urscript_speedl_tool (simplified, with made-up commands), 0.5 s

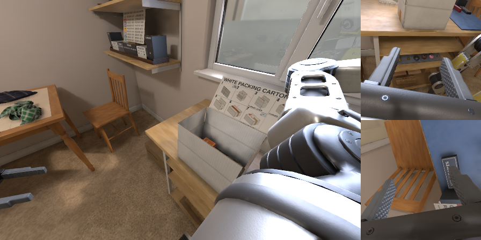R 576 221 45, 21 91 -35, -54 41 73, 79. L -372 311 140, 90 26 35, 36 0 -93, 60. Base. Head -42 38. Camera 511, 0 62 79, 100 0 0

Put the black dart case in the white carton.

right: speedl(in_tool([-0.126, 0.065, 0.211, -0.55, -0.06, -0.13]), a=5)
right: rq_move(71)
left: speedl(in_tool([0.000, 0.000, 0.000, 0.00, 0.00, 0.00]), a=5)
left: rq_move(116)
set_base([0.000, 0.000, 0.000])
set_head([0.00, 0.00])
